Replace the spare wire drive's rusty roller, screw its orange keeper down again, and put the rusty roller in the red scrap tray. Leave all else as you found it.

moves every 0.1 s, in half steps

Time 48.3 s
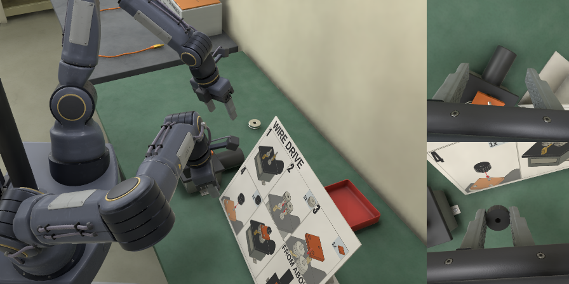C540 R501713458528595515514512402028e472638375 L505709525530595511570486430072e428606538

R496500475 L433536423516552511500
R496500488499500498500 L441532437514544509500
L450530450513536508500
L465536466509526506500
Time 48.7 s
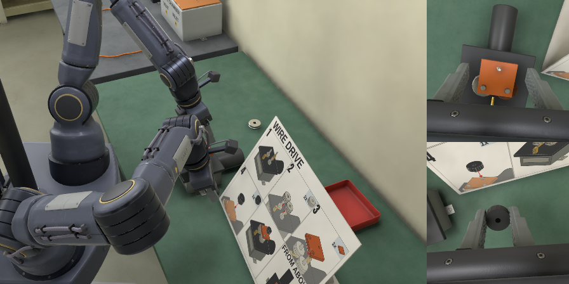C540 R501714455528595515514511402028e471637372 L493716512528595512545498411072e429605536

L477544480505518504500
L488544491
L495538496
L497528500
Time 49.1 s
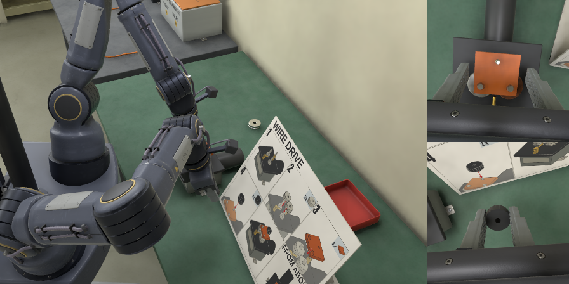C540 R501714455528595515514511402028e471637373 L491724510527596512540500409072e437607534

L497520500
L497510500
hold
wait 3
L498500501
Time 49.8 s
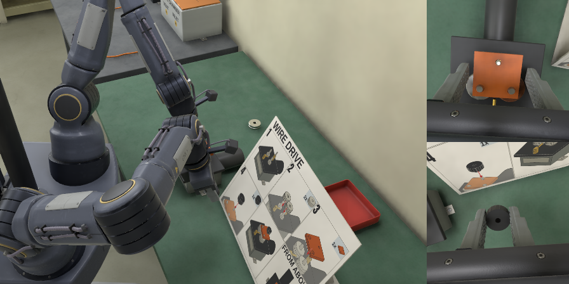C540 R501714455528595515514511402028e471637373 L491727510527596512541500409072e440608534

R498500501 L500500503
hold
hold
hold
L497498500502500499460
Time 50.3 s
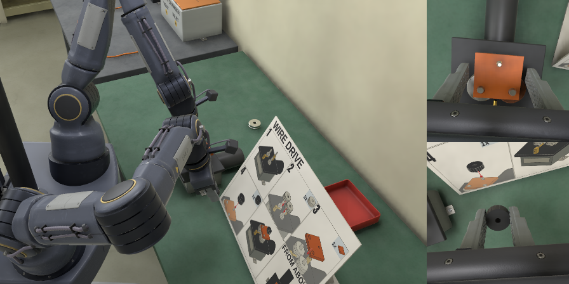C540 R501714456528595515514511402028e471638373 L492727511527595512541500409072e440608534

L497498500502500499460
L497498500500500500460
hold
L499500498500500500460
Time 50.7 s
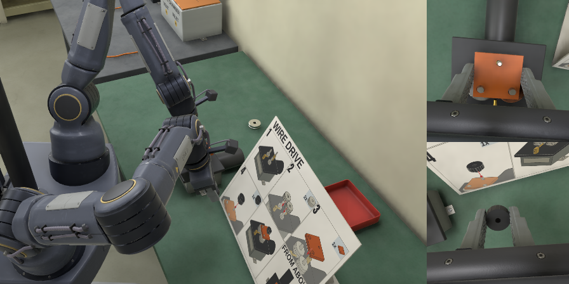C540 R501714456528595515514511402028e471638373 L491727511527595512541500409059e440608534

L499500498500500500490
L499488498500500500490
L497470500500500500490
L500452503
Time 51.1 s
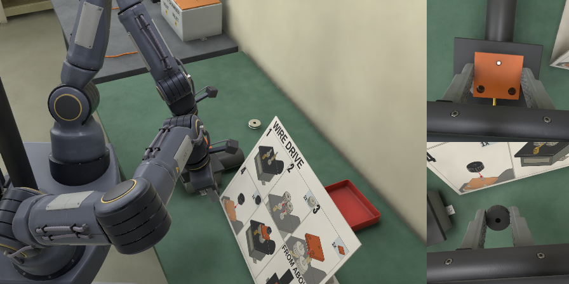C540 R501714456528595515514511402028e471638373 L491723511527595512541500409059e437607534

L504444509500502497500
L518450531500504497500
L537468567501508494500
L544500592502512496500
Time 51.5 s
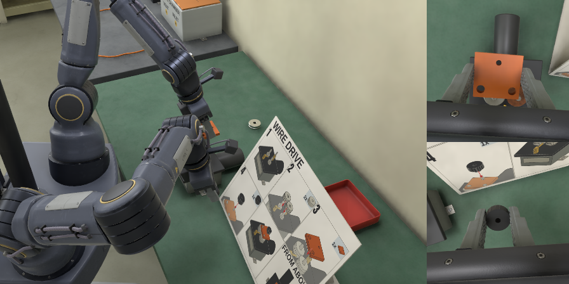C540 R501714456528595515514511402028e471638373 L497715521530595511537499407059e428605537

L537534600503514498500
L528560594501516502500e546528535
L518576584501518504500e556540545
L513586578501520504500e560548547
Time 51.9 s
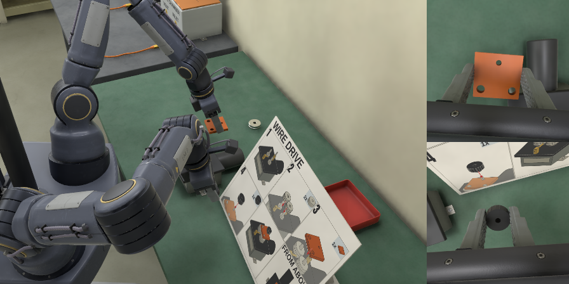C540 R501714456528595515514511402028e471637373 L503729540529595508525500403059e436611544

L511582564500518500500
L509574548500512500500
L504562525500506500500
L500546507
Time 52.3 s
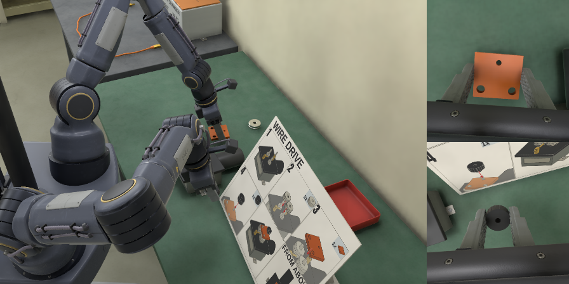C540 R501714456528595515514511402028e471637373 L505743549529595505517500402059e447620551

L499536498
L498528497
L496522498
L497514500500502500500
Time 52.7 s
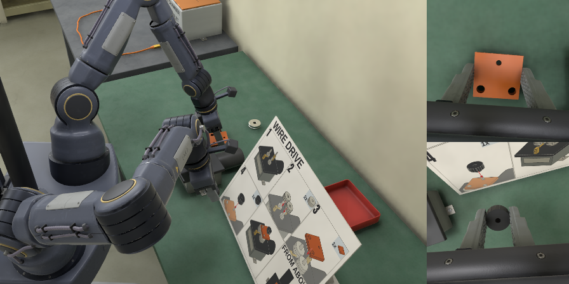C540 R501714456528595515514511402028e471637373 L505750549529595505517500401059e453623549

hold
hold
hold
R499498498 L499500498500500500513
hold
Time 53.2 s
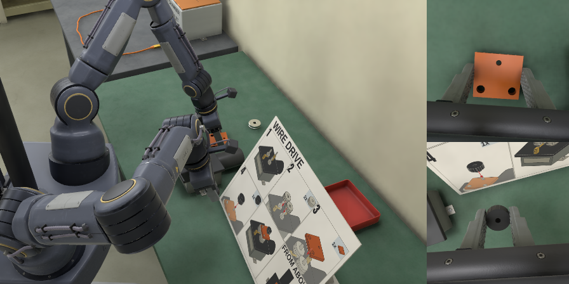C540 R501714456528595515514511402028e471638373 L505751549529596505516500401059e454624550

hold
hold
L499494498
L497478500
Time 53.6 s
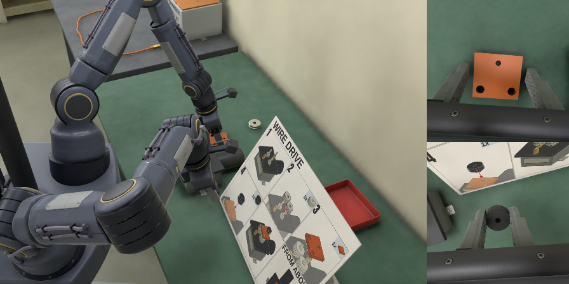C540 R501714456528595515514511402028e471638373 L505750549529596505516500401072e454624550

L499460498502500499477
L501440492504508499500
L506426481507516500500
L508422471510528500500
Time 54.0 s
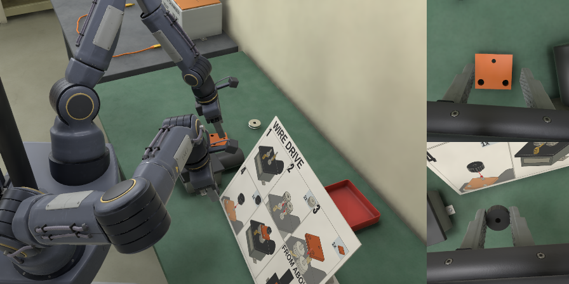C540 R501714456528595515514511402028e471637373 L506737547530595506508504400051e445618550

L511420457511540502500
L507416442513552500500
L500412430513560500500
L485424419508566501500
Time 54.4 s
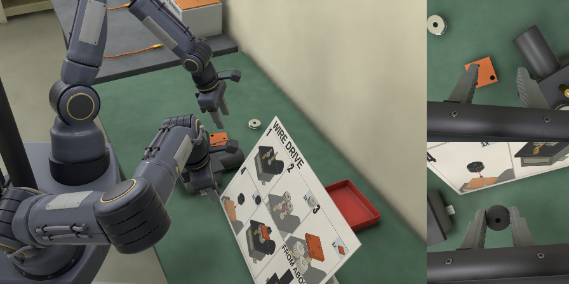C540 R501714456528595515514511402028e471638373 L507719534531595502468513406049e433611547

L472440409505574504500
L459466408499572506500
L449488408494568509500
L448506417490560510500
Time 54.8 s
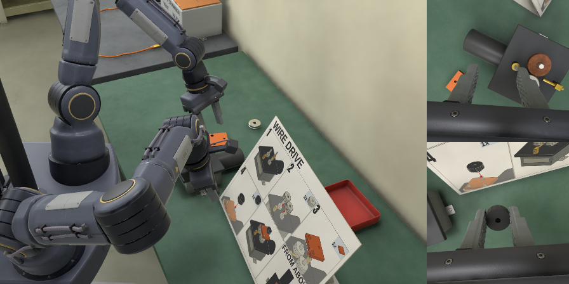C540 R501714456528595515514511402028e471638373 L498713514524596487425509434049e426609545

L451516427489552508500e514514522
L455530439489542508500e526522528
L463542453490532507500
L478546471492518503500
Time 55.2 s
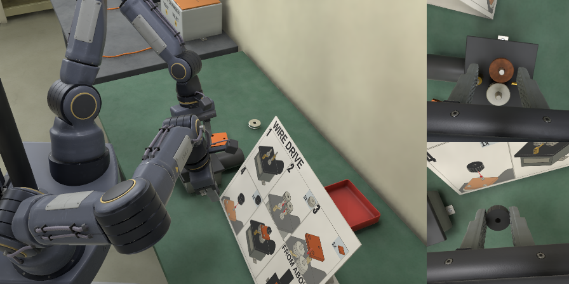C540 R501714456528595515514511402028e471638373 L490720502513596474409501458049e431612550

L489548488
L496544498
L497538500500500500500
L497528500
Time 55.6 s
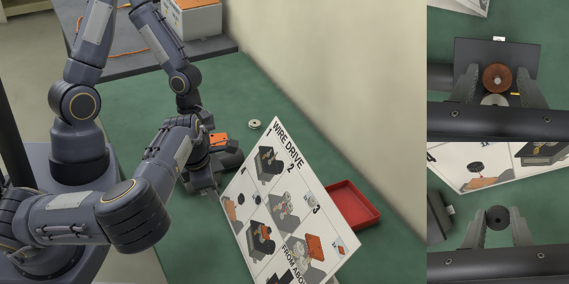C540 R501714456528595515514511402028e471638373 L489730502512595473409500459049e439617552

L498520501
L498510501
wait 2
L499498498
L499498498500500500460
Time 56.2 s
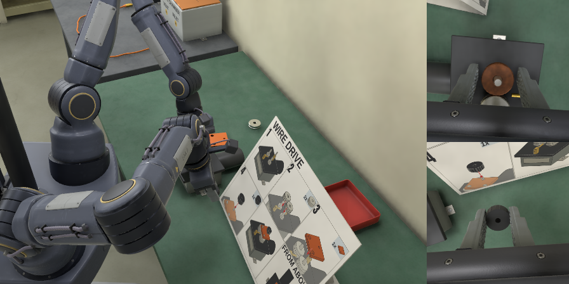C540 R501714456528595515514511402028e471638373 L489732502512595473409500459049e441618553

L499498498500500500460
L499500498500500500460
hold
L497498500500500500460
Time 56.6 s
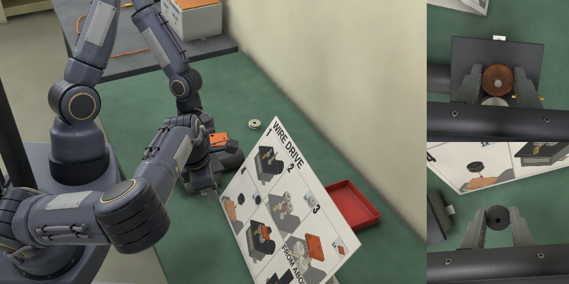C540 R501714456528595515514511402028e471638373 L489732502512595473409500459039e441618553

hold
L497496500
L499480498
L499460498
L497450500
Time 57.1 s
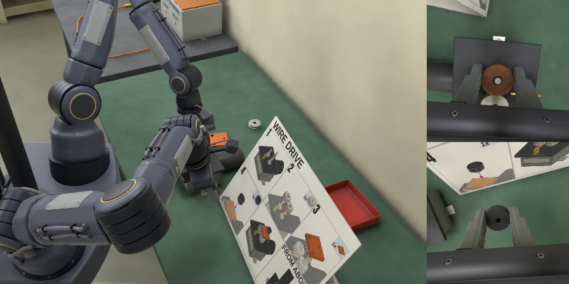C540 R501714456528595515514511402028e471638373 L489729502512596473409500459039e438616552

L501446502502500499500
L520446507503500498500
L545448514507500492500
L579460526512502489500
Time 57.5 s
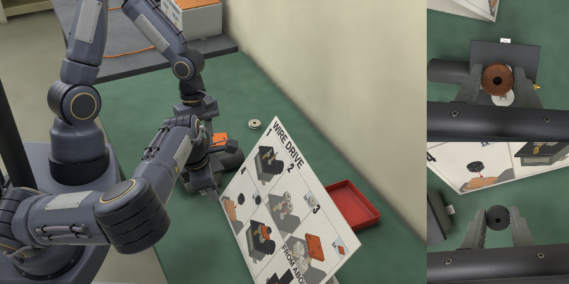C540 R501714456528595515514511402028e471638373 L492718503514596475409502459039e432613550

L606472536516500485500
L617482540516498485500
L615484541516496485500
L618488544516492485500
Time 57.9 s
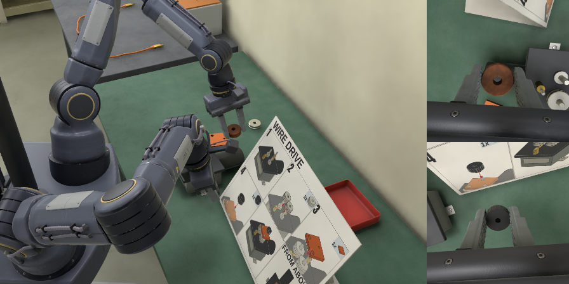C540 R501714456528595515514511402028e471637373 L518712512524596487410517460039e442617550

L619492546515490486500e569540499
L619498546512490489500
L617506543510490490500
L618516532506490491500
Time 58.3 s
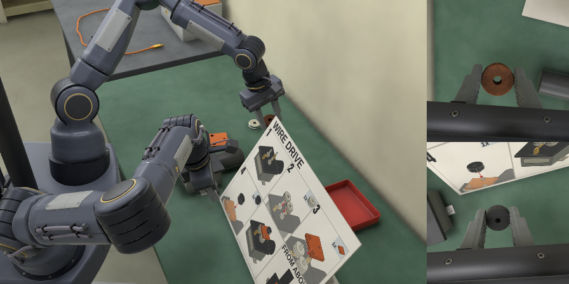C540 R501714456528595515514511402028e471637373 L544712522532595497415527455039e457626549

L616524516498490491500
L613532491490490493500
L607538463480492493500
L594542432471496492500
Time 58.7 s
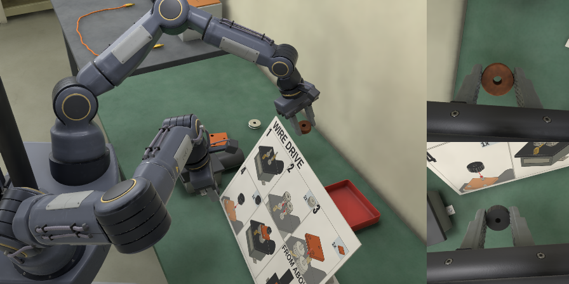C540 R501714456528595515514511402028e471637373 L566718522535593495419528449039e474643545

L580540410464498492500
L566534391458498494500
L555528387456496495500
L542520392456496495500e537584470
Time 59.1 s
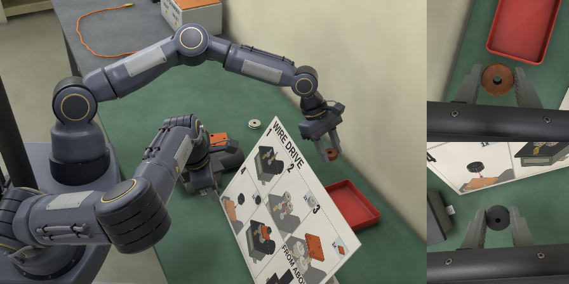C540 R501714456528595515514511402028e471637373 L584727499540586467421513440039e486661537

L531516407460498497500
L521518434470498497500
L511522457480498497500
L502522479
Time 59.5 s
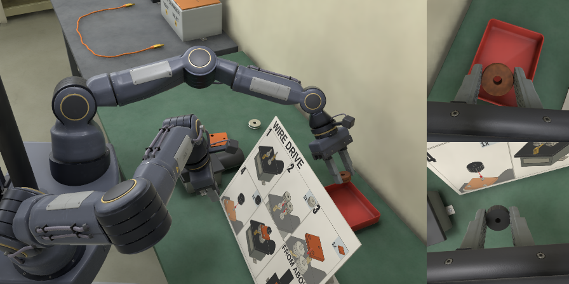C540 R501714456528595515514511402028e471637373 L589732484541576450422501437039e490673533

L500518493
L499510498
hold
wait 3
L496496498
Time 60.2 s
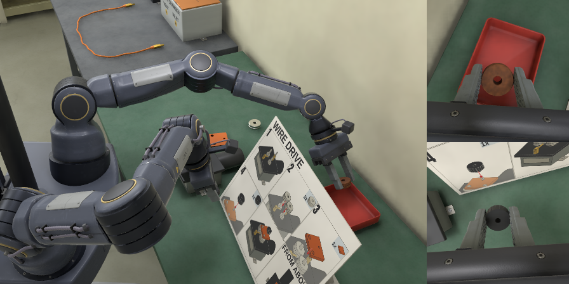C540 R501714456528595515514511402028e471637373 L590735484542575449422500437039e490676532

hold
L494496499
hold
hold
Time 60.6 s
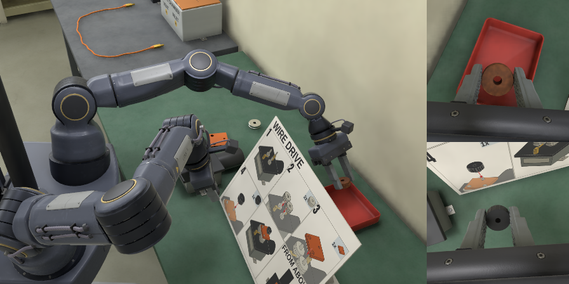C540 R501714456528595515514511402028e471637373 L589734484542575449422500437039e490675533

hold
L499514498502500503500
L500530497506500505500
L502536496505500504500
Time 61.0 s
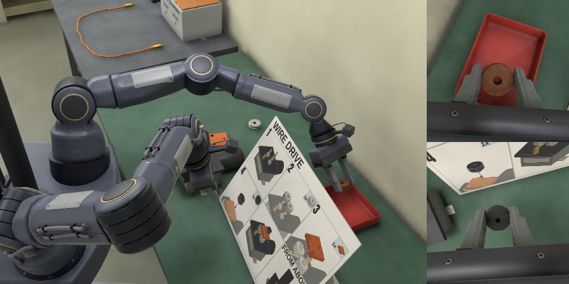C540 R501714456528595515514511402028e471637373 L590738483540577451422500437039e491677530

L500534497504500502500
L497532500
L497528500
L497524500
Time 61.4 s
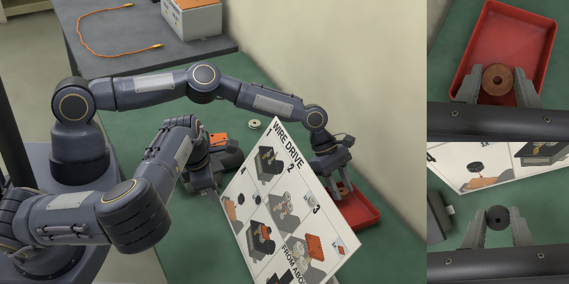C540 R501714456528595515514511402028e471637373 L590745483539579452422500437039e492682527

L497514500
L497506500
hold
hold
L497498500500500500510
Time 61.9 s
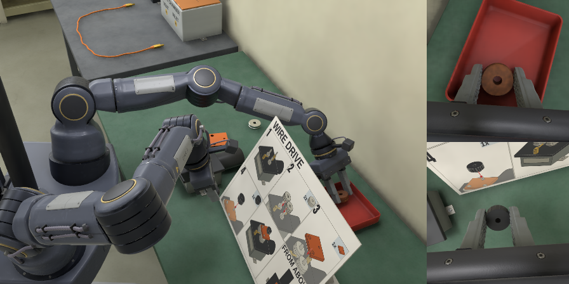C540 R501714456528595515514511402028e471637373 L590748483539579452422500437039e492684526

hold
hold
hold
L496496501
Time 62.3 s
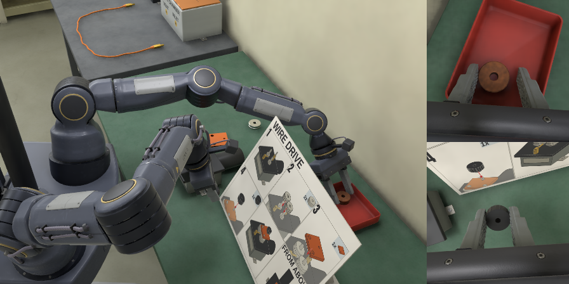C540 R501714456528595515514511402028e471637373 L590748483539579452422500437049e492684526

L496480501
L497462500
L496450498
L495448504503498500507
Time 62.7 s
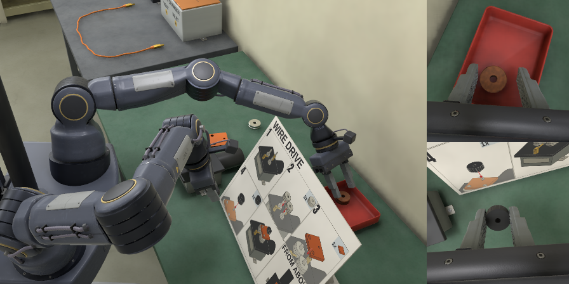C540 R501714456528595515514511402028e471637373 L590740483539579452423500437049e492679528

L490454523510494503500
L482460546518490507500
L473478575526482511500
L465494601533476511500
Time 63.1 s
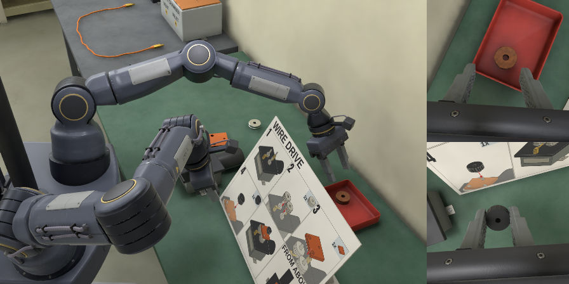C540 R501714456528595515514511402028e471637373 L587734492539585465428505431056e489667531

L459502615534472509500e475442531
L453500617530470507500
L446498615523468508500
L442498610518470507500
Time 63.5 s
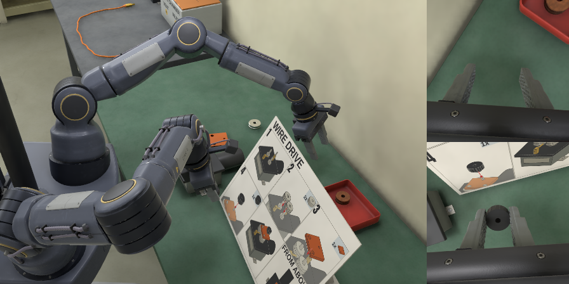C540 R501714456528595515514511402028e471637373 L576734520538593496446518418056e483654539

L436502605511470504500
L428504598504468505500
L423506595496468505500
L423508587491470504500
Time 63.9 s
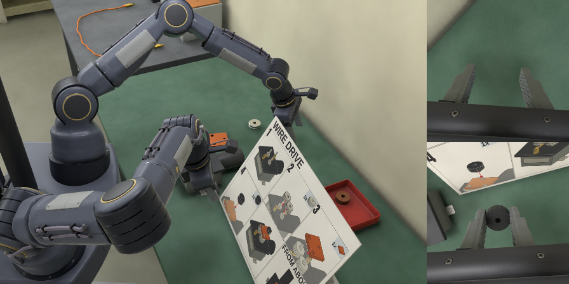C540 R501714456528595515514511402028e471637373 L561736541534594505466517408056e474644547

L417510589486468505500
L416508585484466505500e445484556
L423506577485468504500
L430506567487472502500
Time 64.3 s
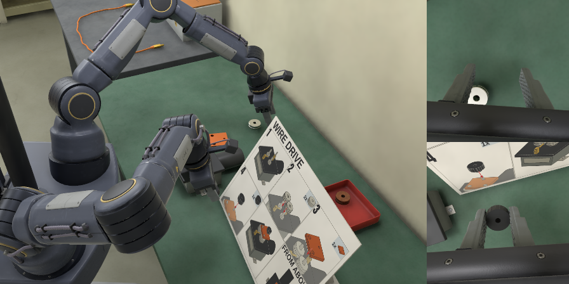C540 R501714456528595515514511402028e471637373 L544738559531595502489506401056e462639558

L442504553490478503500
L454502539491484502500
L471500524494490502500
L482498516496492501500
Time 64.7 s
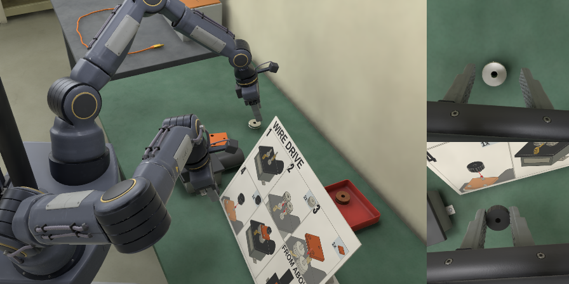C540 R501714456528595515514511402028e471637373 L536738567530595500500500400056e454637563

L490498507
hold
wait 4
L499498496
hold
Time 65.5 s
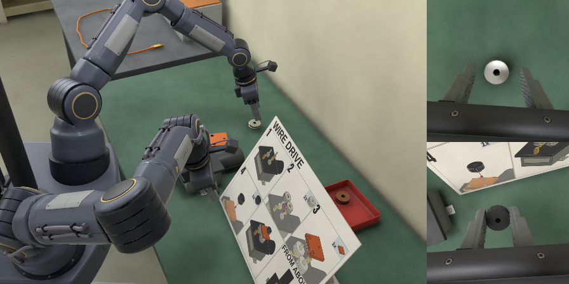C540 R501714456528595515514511402028e471637373 L535738568530595500501499400056e454637563

hold
hold
L497514500500500500496
L497528500
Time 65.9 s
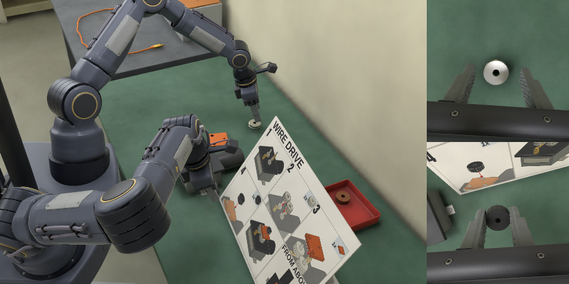C540 R501714456528595515514511402028e471637373 L535741567530596500501499400056e454637563

L497534500
L497530500503500500500
L497530500
L498526497
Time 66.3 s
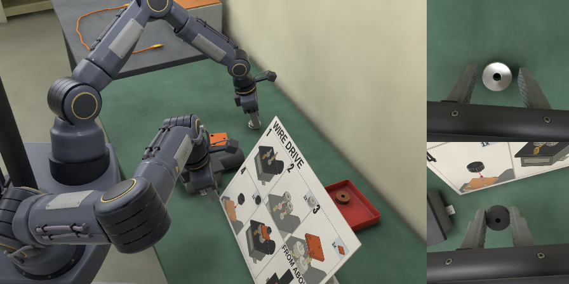C540 R501714456528595515514511402028e471637373 L535748568529596501501500400052e457641564

L497522500
L497514500
L497506500
hold
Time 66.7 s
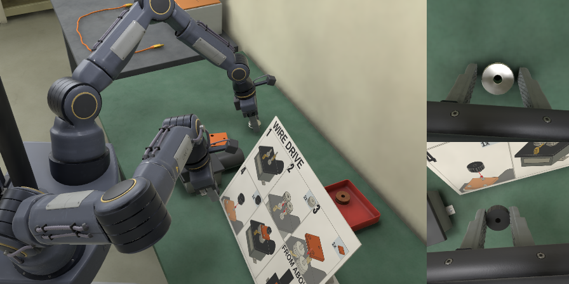C540 R501714456528595515514511402028e471637373 L535751568529596501501500400052e458643564

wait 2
L499498498500500500460
L499498498500500500460
L499498498500500500460
hold
L499498498500500500460
L499498498500500500490
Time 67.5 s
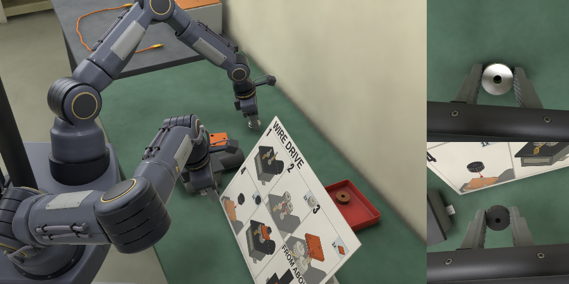C540 R501714456528595515514511402028e471637373 L535751568529596501501500400039e459643564

L499486498500500500490
L498468497499500498490
L493448490502506499500
L483434480506514501500
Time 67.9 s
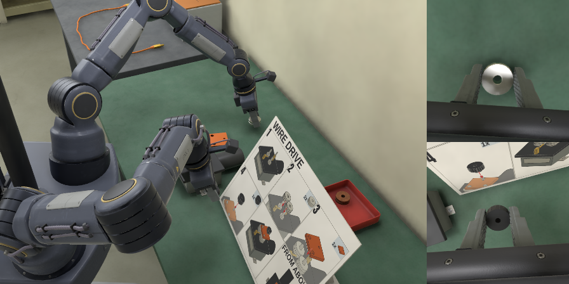C540 R501714456528595515514511402028e471637373 L535745567530596500499500400039e456640563

L475432464511522502500
L463436447517532502500
L452438436518542501500e461442471
L446438428518546501500e454442472
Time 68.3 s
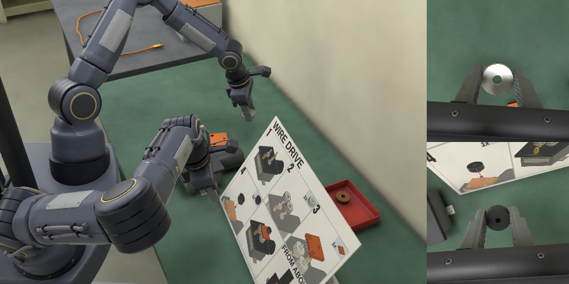C540 R501714456528595515514511402028e471637373 L528732557529596504476511403039e449627558

L441438421516546501500e450444470
L441436414514548502500
L439444411510546503500
L439454408502544503500
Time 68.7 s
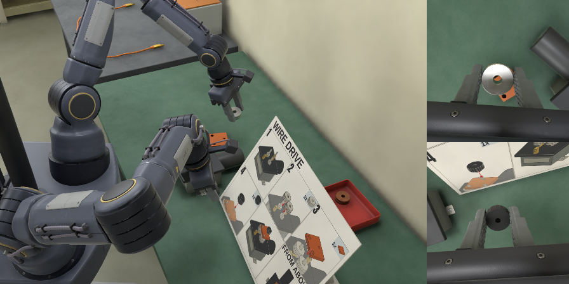C540 R501714456528595515514511402028e471637373 L515719540530595504445520419039e437615551

L434464405496546505500
L433476403492544509500
L432486401487542510500
L432494401482540513500
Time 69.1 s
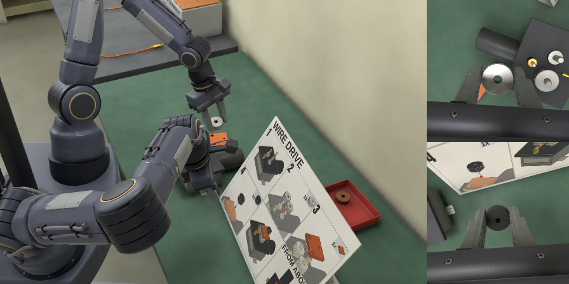C540 R501714456528595515514511402028e471637373 L501714519524597490421514440039e428610547

L434502412480534513500
L444508425480530510500
L461518447485522506500
L481532472
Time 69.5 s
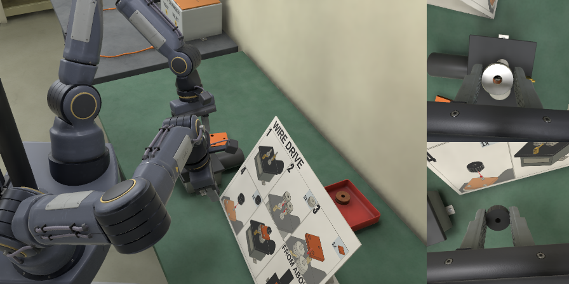C540 R501714456528595515514511402028e471637373 L490716503513596474409501458039e428611548

L493536490
L498526497498500501500
L499514498
hold
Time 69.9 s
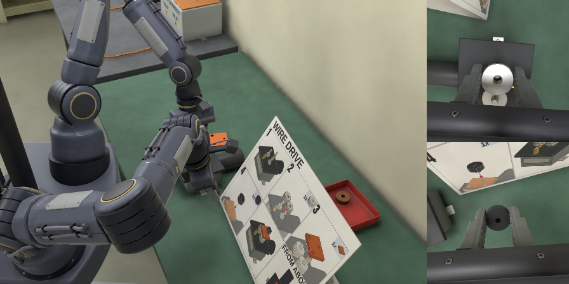C540 R501714456528595515514511402028e471637373 L489722502512595473409500459039e434614551

hold
hold
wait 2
L497498502
hold
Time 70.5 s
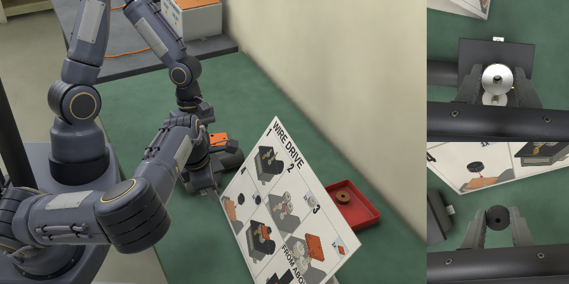C540 R501714456528595515514511402028e471637373 L489722502512595473409500459039e434614551

hold
hold
L499500498
L499502498502500499500
L499504498
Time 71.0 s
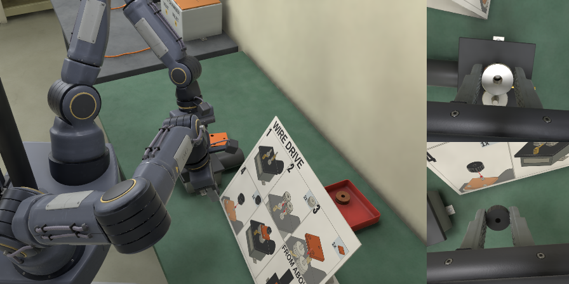C540 R501714456528595515514511402028e471637373 L489723502512596473409500459039e434614550

L499506498
L499506498
L499508498
L497508500
